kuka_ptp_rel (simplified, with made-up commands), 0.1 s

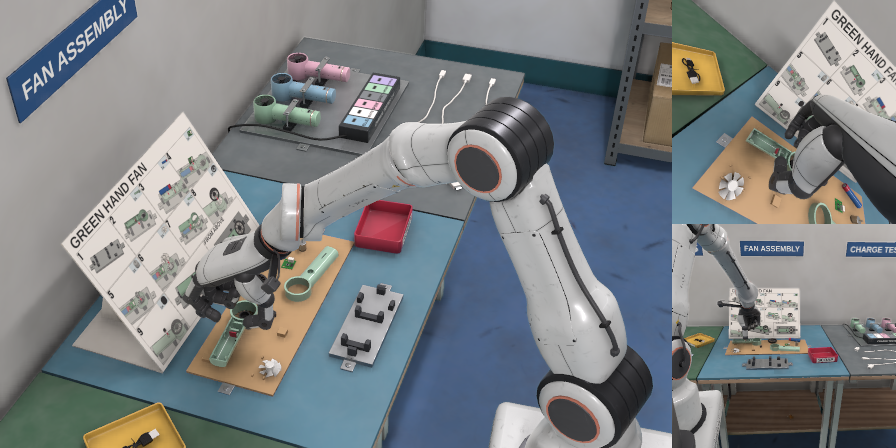R joints 24 23 111 42 20 -69, 647 -181 848, -1 0 -100, 100 -3 -1, 24, tips 24 35 154, 24 98 156, 9 62 105, -14 57 94, -30 56 85. Torso joints 467. Base. Camera 152 858 2018, 22 -73 -64, -96 -26 -2

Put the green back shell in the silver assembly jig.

PTP_REL {A1 0.00, A2 0.00, A3 -0.01, A4 -0.08, A5 0.00, A6 0.08}
GRIP(23.7)
